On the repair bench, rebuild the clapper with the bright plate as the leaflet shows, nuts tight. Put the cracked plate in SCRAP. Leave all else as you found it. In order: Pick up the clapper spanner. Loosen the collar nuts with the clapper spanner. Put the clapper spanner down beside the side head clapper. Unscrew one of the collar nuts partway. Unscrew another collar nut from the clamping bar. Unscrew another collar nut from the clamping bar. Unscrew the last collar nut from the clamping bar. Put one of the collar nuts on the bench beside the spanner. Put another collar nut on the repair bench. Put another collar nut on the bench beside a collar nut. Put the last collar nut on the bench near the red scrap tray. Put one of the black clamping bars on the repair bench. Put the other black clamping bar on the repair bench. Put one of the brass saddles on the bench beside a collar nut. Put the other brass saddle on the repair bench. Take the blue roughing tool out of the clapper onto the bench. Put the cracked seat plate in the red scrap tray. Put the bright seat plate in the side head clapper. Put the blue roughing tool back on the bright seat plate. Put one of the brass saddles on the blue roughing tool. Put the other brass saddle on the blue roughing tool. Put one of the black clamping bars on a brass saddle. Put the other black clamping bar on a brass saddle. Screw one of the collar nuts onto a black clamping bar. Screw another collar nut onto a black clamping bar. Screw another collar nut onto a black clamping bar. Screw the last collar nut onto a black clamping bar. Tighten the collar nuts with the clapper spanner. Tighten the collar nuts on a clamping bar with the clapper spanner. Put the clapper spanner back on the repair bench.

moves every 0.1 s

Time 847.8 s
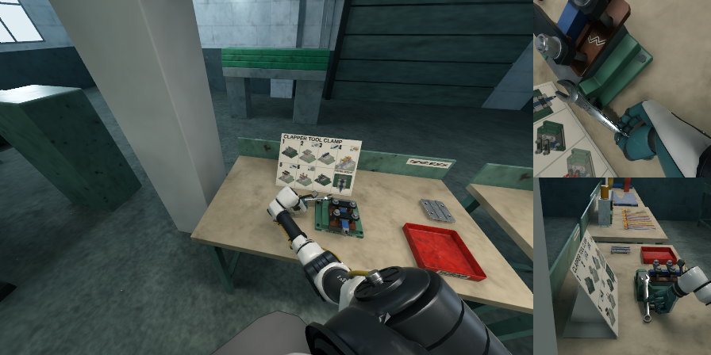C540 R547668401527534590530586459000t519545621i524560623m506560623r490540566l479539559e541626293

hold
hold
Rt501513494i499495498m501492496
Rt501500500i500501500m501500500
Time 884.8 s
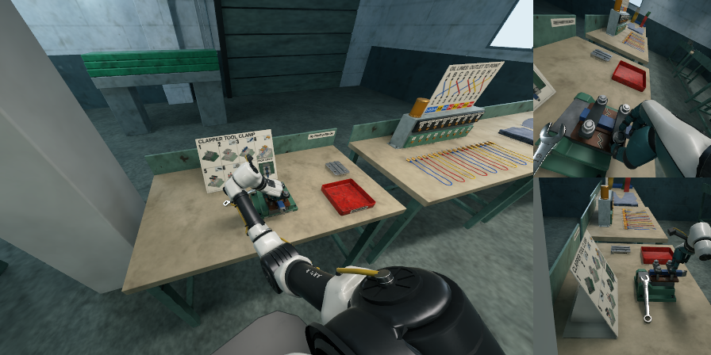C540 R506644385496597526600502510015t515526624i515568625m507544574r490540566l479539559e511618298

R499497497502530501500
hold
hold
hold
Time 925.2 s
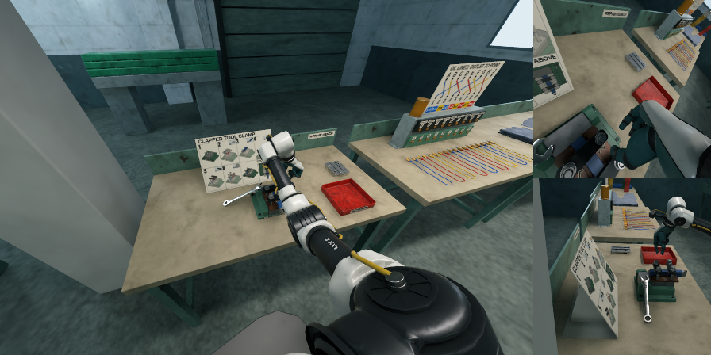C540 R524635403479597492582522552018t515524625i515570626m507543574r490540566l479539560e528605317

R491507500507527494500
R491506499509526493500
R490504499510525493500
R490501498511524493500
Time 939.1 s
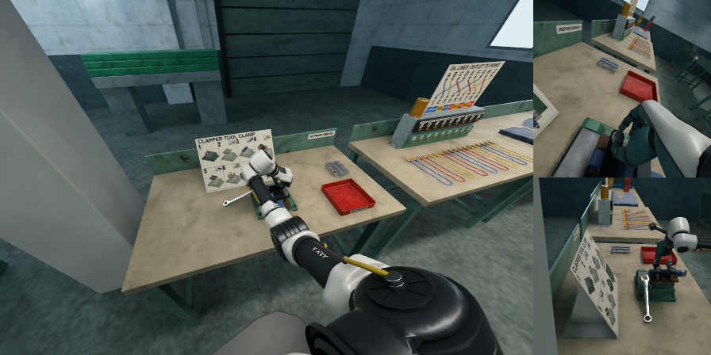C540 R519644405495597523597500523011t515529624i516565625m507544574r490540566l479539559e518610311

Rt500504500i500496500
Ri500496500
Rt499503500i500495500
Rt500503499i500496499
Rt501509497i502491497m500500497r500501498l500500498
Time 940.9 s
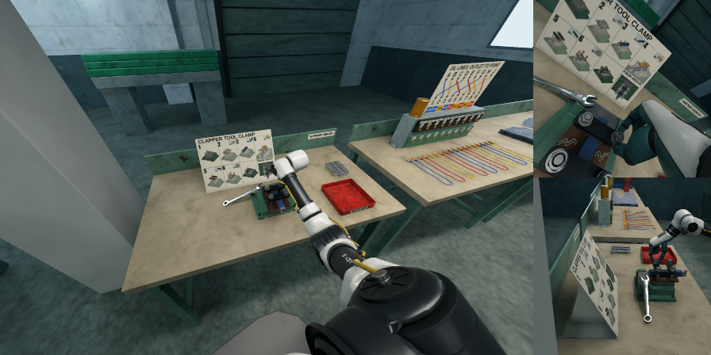C540 R518644405502600501464500593006t516532624i516561625m507544563r491541557l479540552e547615308

R498498497507446491500
R499498497508446493500
R500498497508447495500
R501498497507448497500
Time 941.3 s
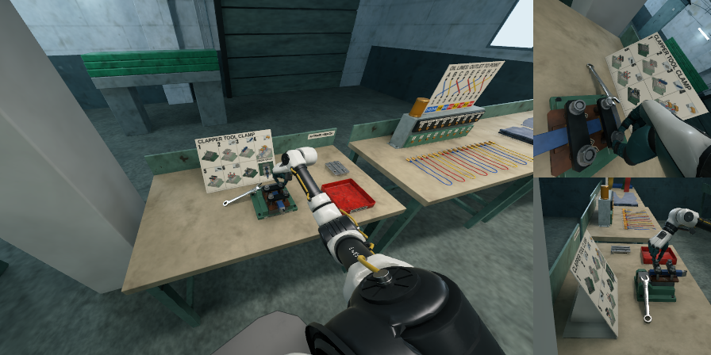C540 R518644405508599515411500546006t516532624i516561625m507545563r490542556l478541551e552609313

R501497498506453499500
R501497499504460500500
R501498499502467500500
R501498499501469500500
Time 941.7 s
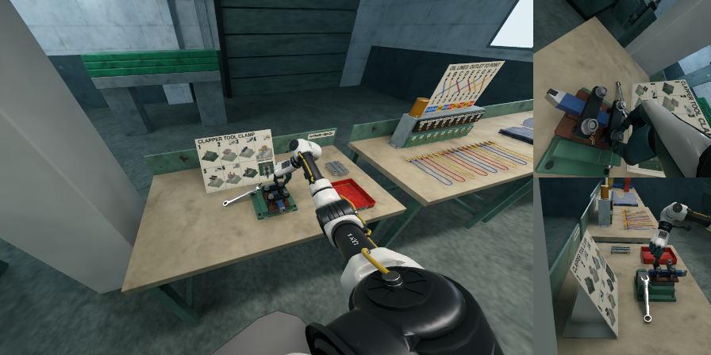C540 R518644405498597523400500491006t517532624i515561625m507545563r490542556l478541551e548600321

R500497499501476501500
hold
hold
hold
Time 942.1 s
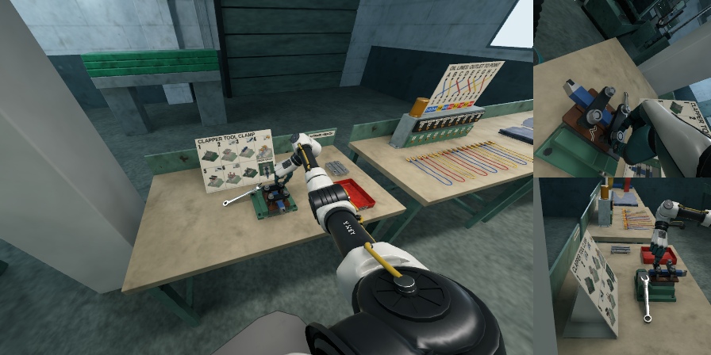C540 R518644405492597523404499470006t517533624i515561625m507545563r490542556l478541551e543592326

R499497498500505500500t498510497i502490497
R499498499500511499500t499503499i500497499
R499498499499523499500t500499500i500501500
R499498499498534500500t500497500i499503500
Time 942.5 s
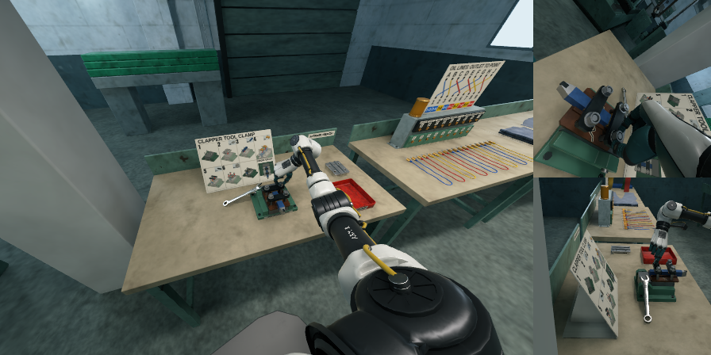C540 R518644406497597524401500485007t517531624i515562625m507545563r490542556l478541551e547597322

R498498498496542501500t500496500i500504500
R498498499495546501500
R498498500494550502500
R498498500493553505500t499499500i500501500m500499505r500500503l500500503
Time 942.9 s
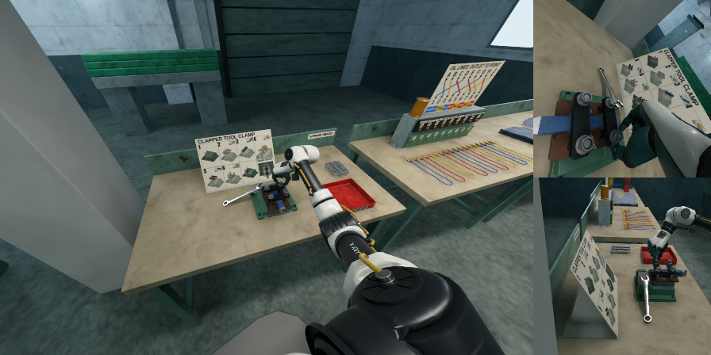C540 R518644405508599515410500544013t517528624i515566625m507545563r490542556l478541551e552609313

R499498500492554507500t499498500i500501500m500498507r500499504l500499503
R501498500492554509500m499498507r500498507l501498506
R502499500493555511500t499499500i500501500m499500505
R502499499496557512500m499500504r500500504l500500503
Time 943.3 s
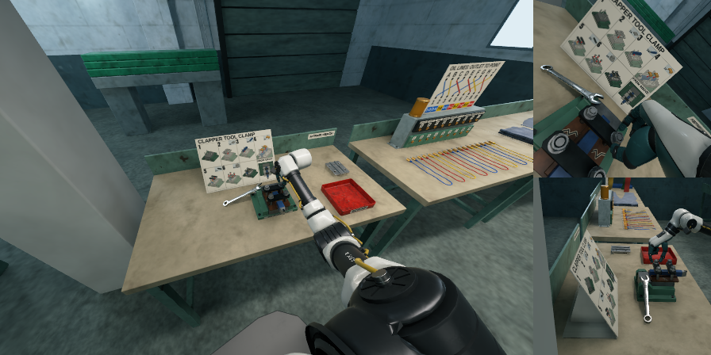C540 R518643405501600500463500593014t516526624i515568625m506543571r490540563l479539557e548614308

R502499498498557512500m500500502r500500502l500500502
R502499497501558512500m500500502r500500502
R501500497502558510500
R500500496504558508500r500500501l501500501
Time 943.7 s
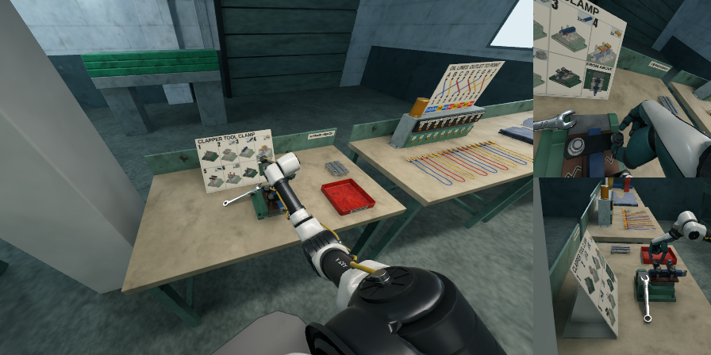C540 R519644405485599506538500592014t516526624i515568625m506543573r490540565l478539559e538618305

R499499496504558506500
R498499496504558503500
R497499497502557501500
R497498497501540499500
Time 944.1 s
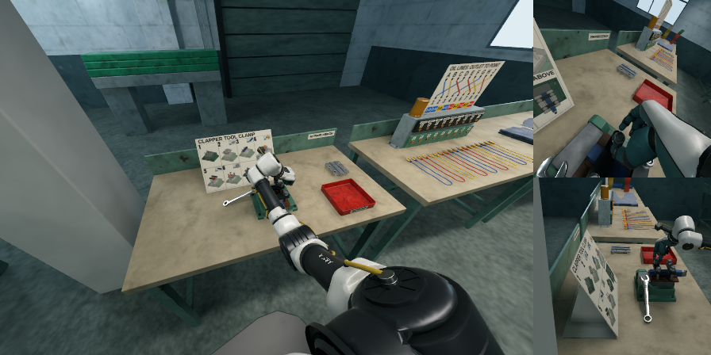C540 R519644405490597522592501539015t516526624i515568625m506543573r490540566l479539559e522613308

R499497497500520499500
R501498497
hold
hold
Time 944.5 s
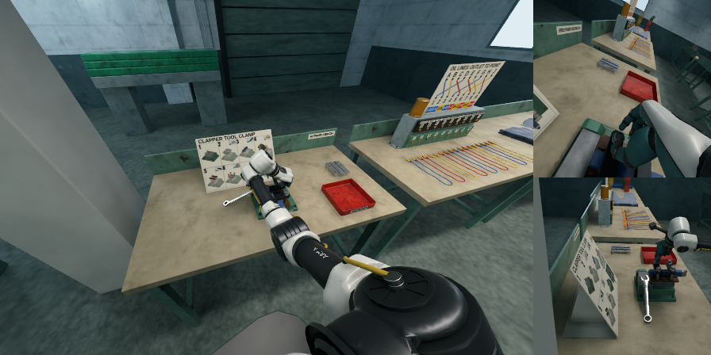C540 R519644405494597524597500523015t516526624i515568625m506543573r490540566l479539559e518610311

Rt500504500i500496500
hold
Ri500496500
Rt499503500i500496500
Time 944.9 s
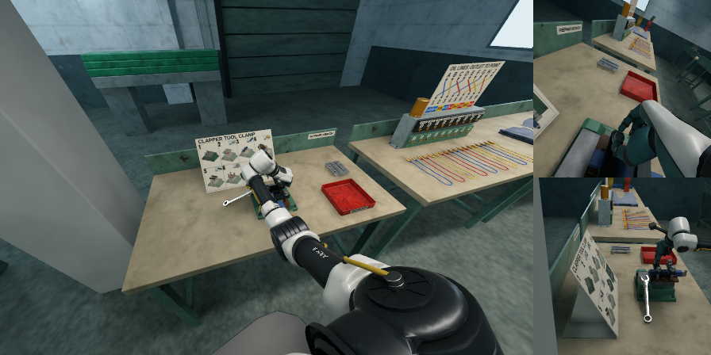C540 R519644405494597524597500523009t516530624i516565625m506543573r490540566l479539559e518610311

Ri500496500
Rt499503500i500495500
Rt500501500i500498499
Rt501506498i501493497m500500499r500500499l500500499
Rt501512496i502487495m500500497r500500497l500500497
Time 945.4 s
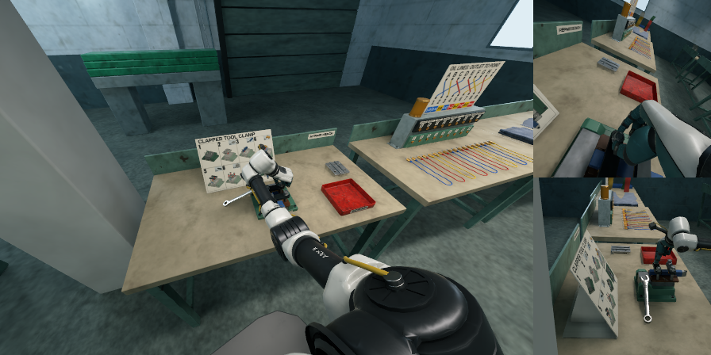C540 R519644405494597523597500523006t515531624i516562625m506543573r490540565l479539559e518610311

Rt501515495i502485495
R500498499500492500500t501514496i502486496m500500497r500500497l501500497
R501498499499471500500m500500497r500500497l501501498
R502498500498452499500m500500497l501501498
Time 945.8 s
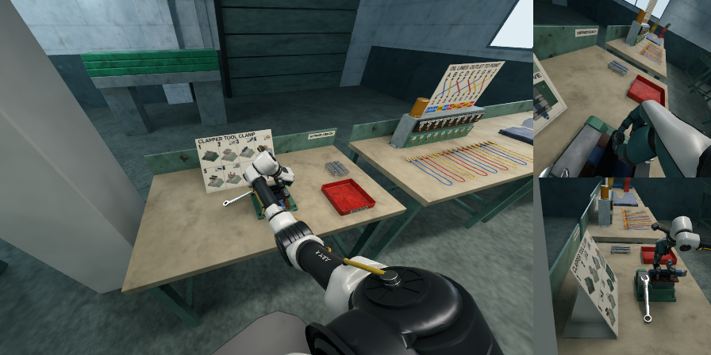C540 R519644405491597522593500537005t515532624i515561625m506543570r490540562l479540556e522613309

R502498501497442497500t501513496m500500497r500500497l500500498
R501498501496441495500
R499498501495441493500m500500497r500501497l500500498
R498498501496441490500
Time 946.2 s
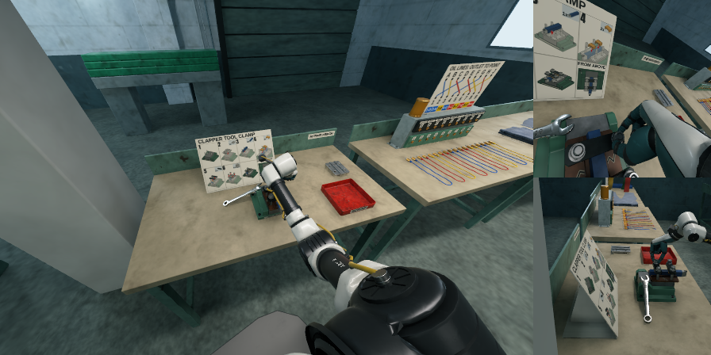C540 R518644405487599504530500595005t516532624i515561625m506544566r490541558l479540553e537618305

R497498501498441488500m500500497r500501498l500501498
R497498500501443488500
R498498499503444488500
R498498498505444489500m500501499r500501499l500501499
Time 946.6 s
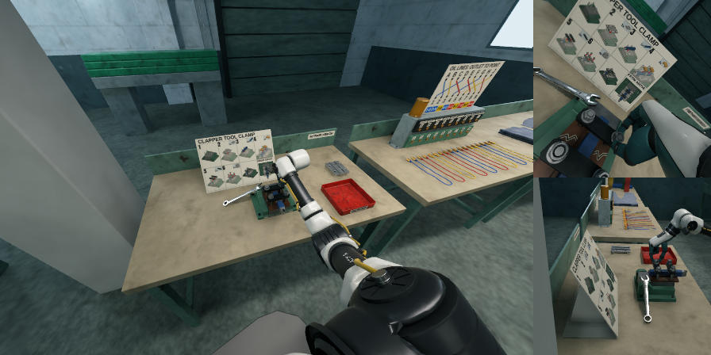C540 R518644406504600502455500589005t516532624i516561625m506544564r490541557l478541551e547615308

R499498497507445490500
R499498497508446492500
R500498497508447495500
R501498497507447497500
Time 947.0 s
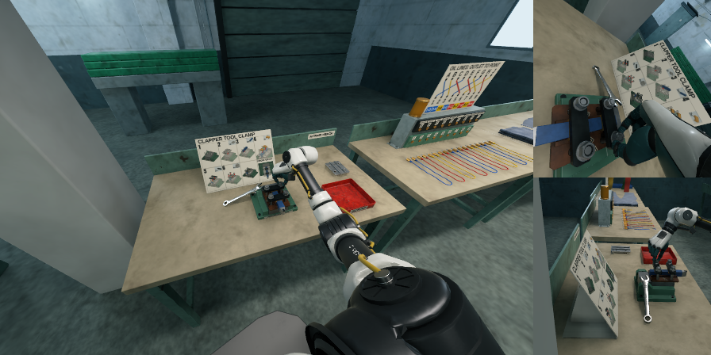C540 R518643405507598517407500537006t516532624i516561625m506545563r490542556l478542551e552609313

R502498498506453499500
R502498499504461500500
R502498499502467501500
R501498500501469501500t498514495r499501499
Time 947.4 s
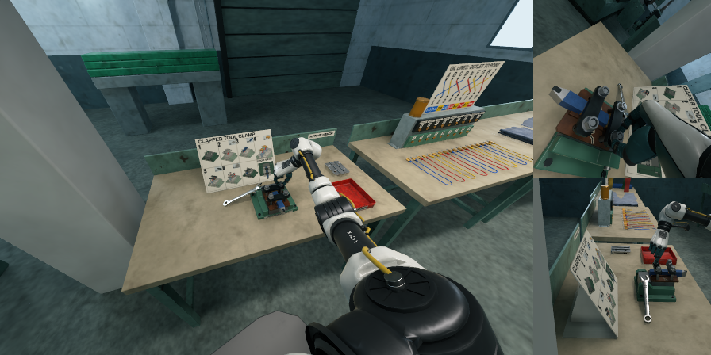C540 R518643405496597524401500485006t517532624i515561625m506545563r490542556l478542551e549599321

R500498499500478500500
R500498499500489500500
hold
hold
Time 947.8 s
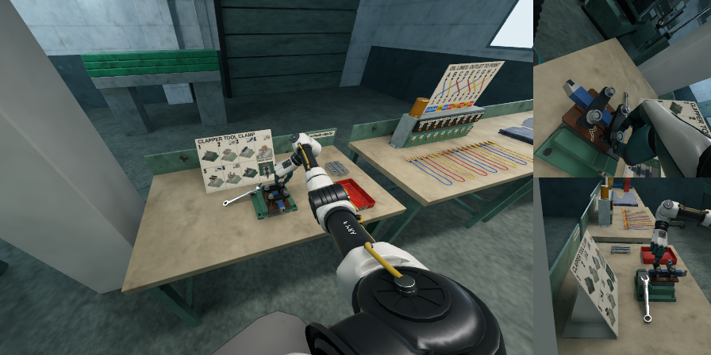C540 R518644405492597523405499470005t517532623i515561625m506545563r490543556l478542551e543592326

R499498499500505499500t497511497i502487496
R499498499500512499500t498505498i501494498
R499498499499524499500t500499500i500501500
R499498499498534500500t500498500i499503500
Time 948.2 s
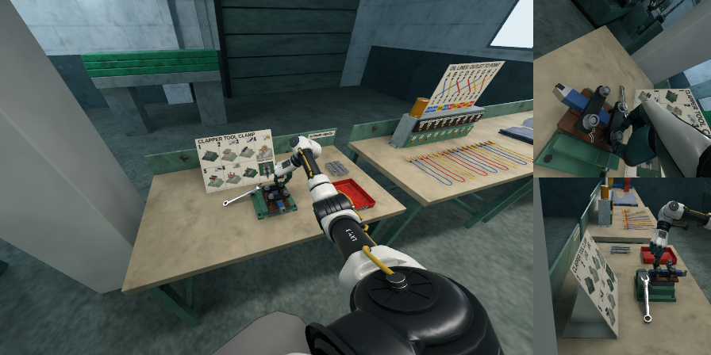C540 R518643405498597523400501491008t517531624i515563625m506545563r490543556l478542551e547598322

R498498499496541501500t501496500i500504500
R498498499495546502500i500503500
R498498499494550502500
R498498500492553504500t499499500i500502500m500499503r500499502l500499501
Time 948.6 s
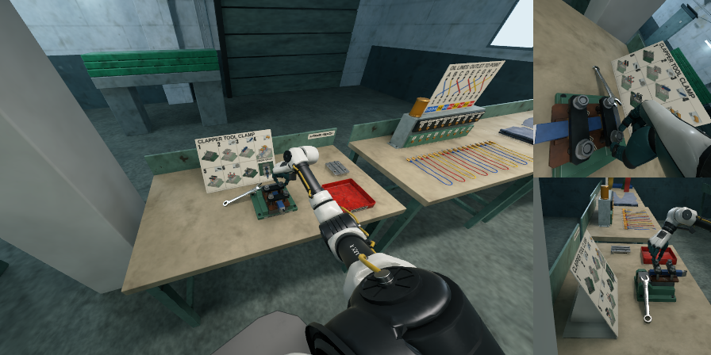C540 R518643405508599513414500551013t518528624i515566625m506545563r490543556l478542551e552609313

R499498500492554507500t498499501m500500506r500498506l501498505
R500498501493555509500m500500506r500499504l500499504
R502499500494555510500m500500503r501498504l501498504
R502499499496556512500t499499500m500500502r500499505l501498503
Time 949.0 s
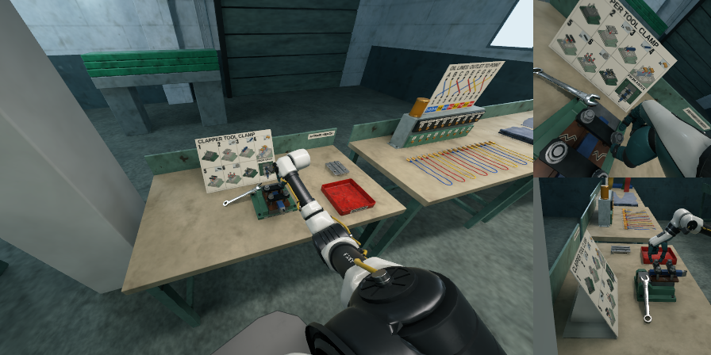C540 R518643406499600500472500596014t516527625i515568625m506544569r490540561l478539556e547615308

R502499498498557513500m500500502l501499503
R502499497501557512500r500501503
R501499497502558511500m500500502r500500502l500500501
R500499496504559508500m500500502r500500501l500500501
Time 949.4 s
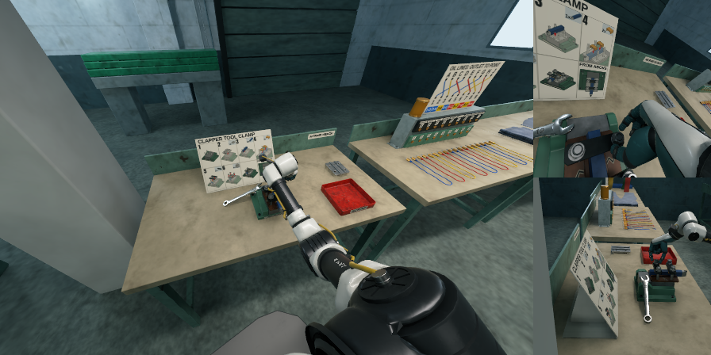C540 R518643406484598508547500588015t515526624i515568625m507544571r490540566l479538558e538618305

R499499496504559506500m500500502l500500501
R498499496503558503500m500500502
R497499497502556501500
R497498497501540499500m500500502
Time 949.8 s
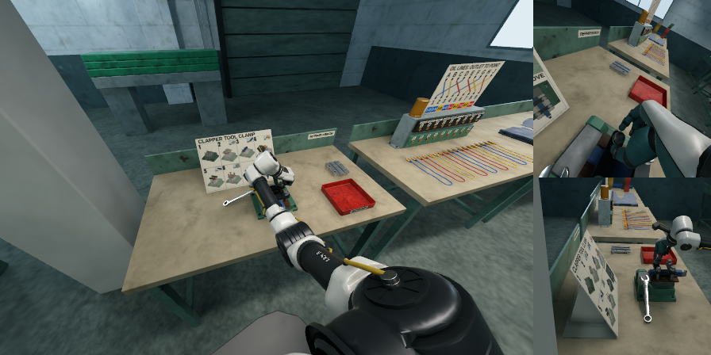C540 R518643405491597523595501532015t515526624i515568625m507544573r490540566l478539559e522613309

R499498497500519499500
R501498497
hold
hold
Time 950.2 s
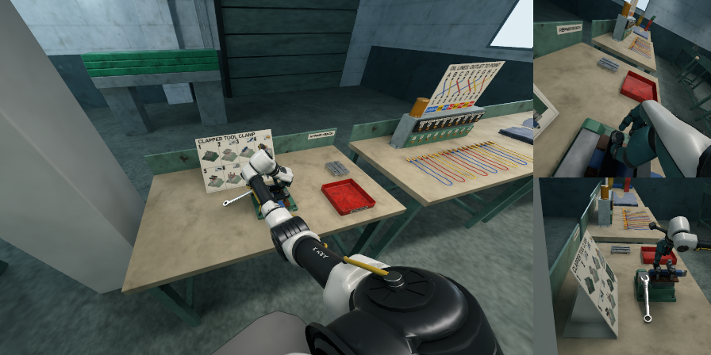C540 R519643405494597523597500523015t515526624i515568625m507544575r490540566l478539559e518610311

Rt500505500i500495500
hold
Rt500505500i500495500
Rt499504500i500495500
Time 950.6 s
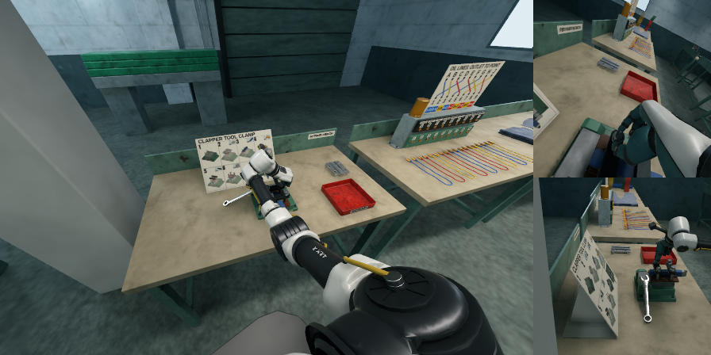C540 R519643405494597523597500523008t515531624i515563626m507544575r490540566l478539559e518610311

Rt500504500i500499500
Rt500501499i500497499
Rt500507498i501492498m500500498r500500499
Rt501512496i502486496m500500497r500500497l501501498
R500498499500492500500t501515495i503483494m500500497
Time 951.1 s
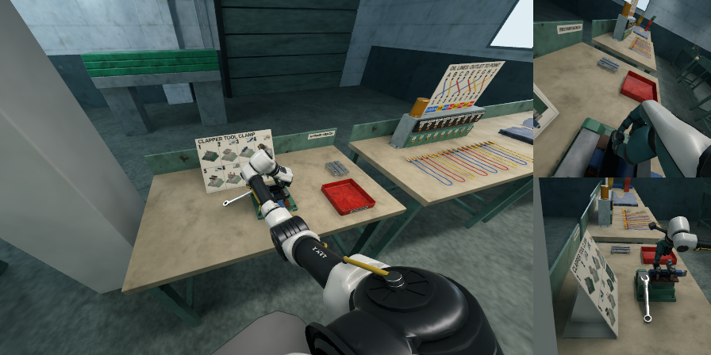C540 R519643405494597523597500524005t515532624i515562626m507544572r490540564l479539558e518610311

R501498500499472500500m500500497r500500497l501501497
R502498500498452499500t501515495m500500497r500500497
R502498501497442498500m500500497l500500498
R501498501496441495500m500500497r500500497l500500498
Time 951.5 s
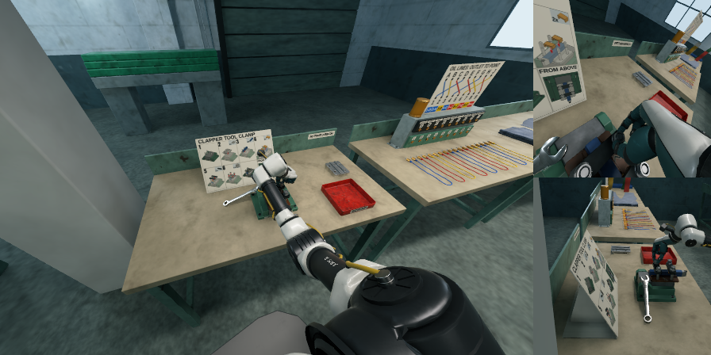C540 R519643405485598512565501576005t515532624i516561625m507544569r490540561l479540555e530617306

R499497501496440492500
R498498501497441490500i502485495m500500497r500501497l500501498
R497498501498442489500
R498498500500444488500m500500497r500501498l500501498
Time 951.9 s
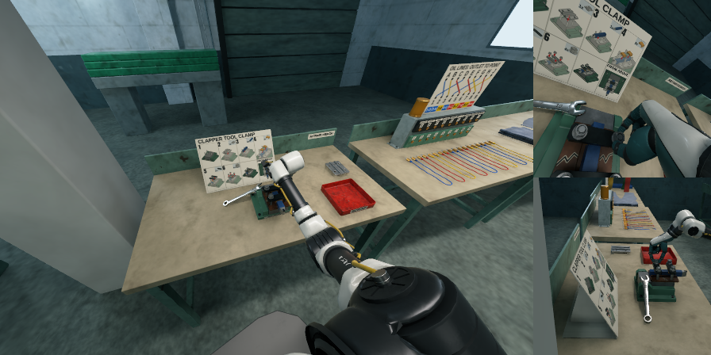C540 R518643406495600499492500600006t515532624i516560625m507544566r490541558l478541553e543617307

R498498499503444488500
R498498498506443488500m500501498r500501499l500501498
R499498497507445490500
R499498497508446492500
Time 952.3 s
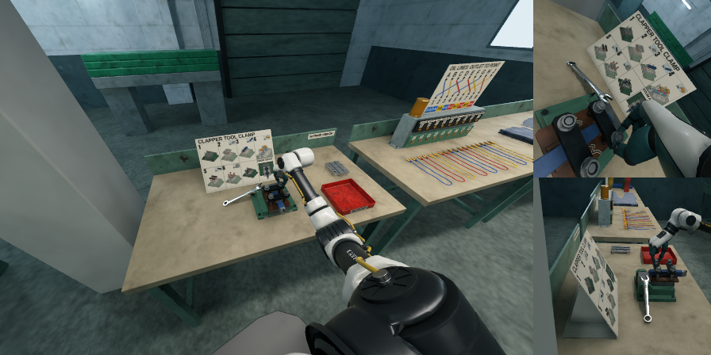C540 R518643405508599509426500567006t516532624i516560625m507545564r490542557l478542551e550612310

R500498497508447495500t501516495m500500499r499501499
R501498498507447498500
R501498498505453499500
R501498499503461500500
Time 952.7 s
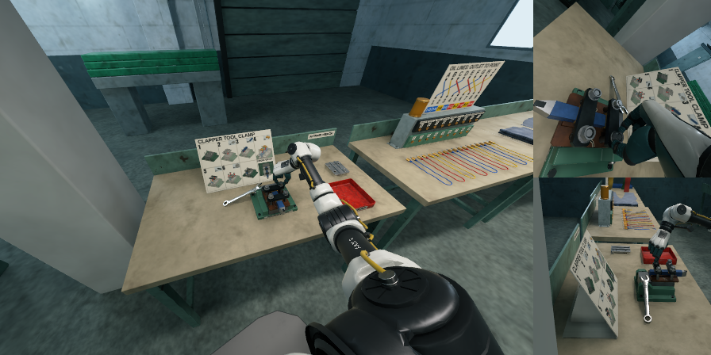C540 R518643405502597522400500506006t517532624i516560625m507545563r490543556l478542551e551604317

R501498499502467500500
R501498499501470501500
R500498499501478501500
Rt498515495
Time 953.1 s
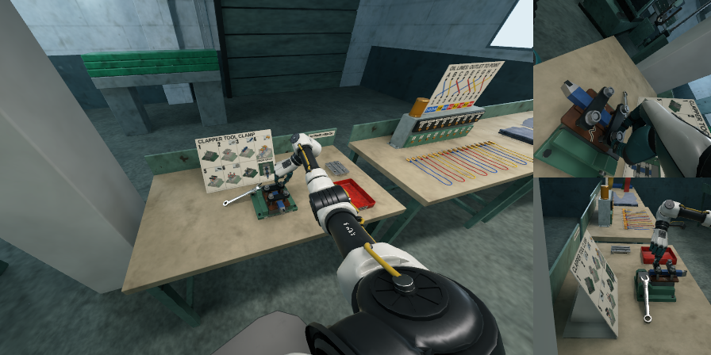C540 R518643406492597523404499471006t518532624i515561625m507545563r490543556l478542551e544593325

hold
hold
R499498499499505499500t498510497i502490497
R499498499499511499500t499502499i500498499
R499498499499523499500t500498500i500502500
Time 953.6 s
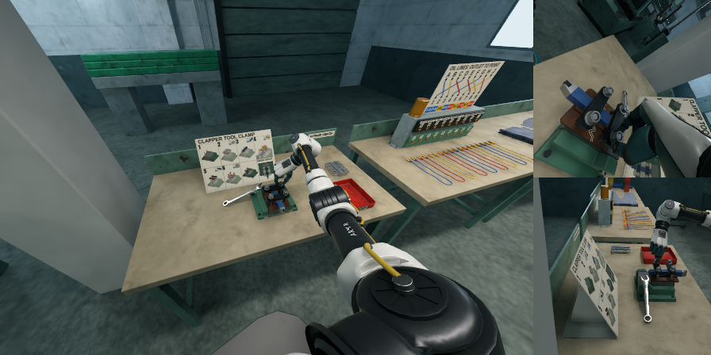C540 R518643406494597523403500476007t518531624i516561625m507545563r490543556l478542551e545594324

R498498499498534500500t500497500i499504500
R498498498497542501500t500495500i500504500
R498498498495547501500
R499498499493550502500i500502500
